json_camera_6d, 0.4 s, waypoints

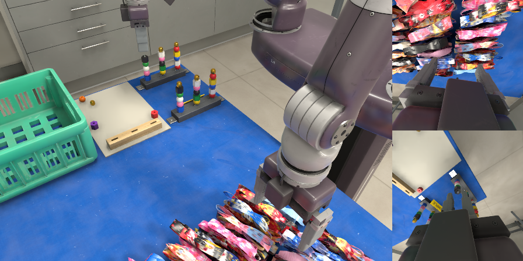R -154 -248 890, 0 73 68, -16 -67 72, 22. L 146 146 517, 0 73 68, -56 -56 61, 94. Base. Camera 566, 0 -73 -68
{"right": {"position": [-0.154, -0.248, 0.890], "rotation": [-0.987, 0.111, -0.118, -0.162, -0.674, 0.721], "gripper": 0.022}, "left": {"position": [0.146, 0.146, 0.517], "rotation": [-0.830, 0.381, -0.407, -0.557, -0.565, 0.609], "gripper": 0.094}, "base": [0.000, 0.000, 0.000]}

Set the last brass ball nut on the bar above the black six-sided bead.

{"right": {"position": [-0.191, -0.235, 0.867], "rotation": [-0.984, 0.120, -0.129, -0.177, -0.673, 0.718], "gripper": 0.022}, "left": {"position": [0.147, 0.146, 0.517], "rotation": [-0.831, 0.379, -0.408, -0.557, -0.565, 0.609], "gripper": 0.094}, "base": [0.000, 0.000, 0.000]}
